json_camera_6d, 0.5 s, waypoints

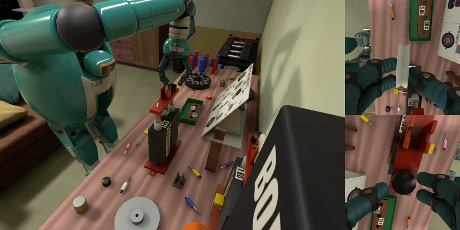R 3 -123 665, -9 85 52, -99 -12 2, 33, tips 0 -25 145, 12 25 147, -12 24 147. L 39 -322 787, -8 79 61, 92 29 -26, 9, tips 0 13 145, 12 -13 146, -12 -13 146. Base. Camera 623, 4 -80 -60
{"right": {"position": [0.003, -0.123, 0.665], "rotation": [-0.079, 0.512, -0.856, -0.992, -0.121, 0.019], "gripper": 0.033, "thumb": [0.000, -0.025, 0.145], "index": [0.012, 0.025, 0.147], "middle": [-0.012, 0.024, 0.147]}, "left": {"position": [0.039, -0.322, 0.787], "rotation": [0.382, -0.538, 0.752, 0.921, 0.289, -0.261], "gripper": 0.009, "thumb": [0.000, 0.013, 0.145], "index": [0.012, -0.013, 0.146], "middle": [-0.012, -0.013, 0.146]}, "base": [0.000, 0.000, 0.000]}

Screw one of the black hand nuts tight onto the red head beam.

{"right": {"position": [0.002, -0.113, 0.673], "rotation": [0.433, 0.494, -0.754, -0.896, 0.145, -0.419], "gripper": 0.032, "thumb": [0.000, -0.025, 0.145], "index": [0.012, 0.025, 0.147], "middle": [-0.012, 0.024, 0.147]}, "left": {"position": [0.039, -0.321, 0.787], "rotation": [0.382, -0.538, 0.751, 0.921, 0.291, -0.260], "gripper": 0.000, "thumb": [0.000, -0.002, 0.138], "index": [0.012, 0.000, 0.141], "middle": [-0.012, -0.002, 0.142]}, "base": [-0.001, 0.000, 0.000]}
